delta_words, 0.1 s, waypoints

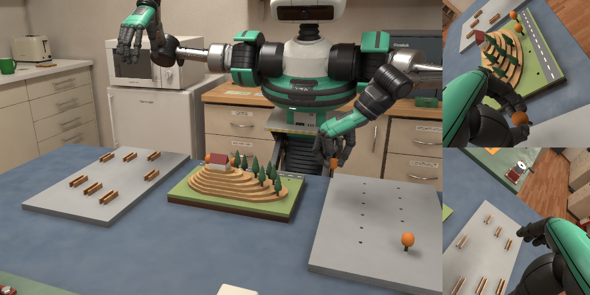R -215 129 1084, -1 100 0, -36 0 -93, 96, tips 15 -12 123, 21 106 124, 4 106 125, -13 107 122, -28 104 102. L 260 351 837, 0 100 0, 98 0 -22, 14, tips 15 -31 124, 24 -60 126, 6 -60 125, -10 -41 57, -21 -41 52. Base. Camera 453, -1 35 94, 100 2 0

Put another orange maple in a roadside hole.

R right 0 tipaway 0 L left 89 down 1 away 52 cw 4 tipleft 1 close 14t500488496i499506498m500505498r500500500l500500500 B500501500
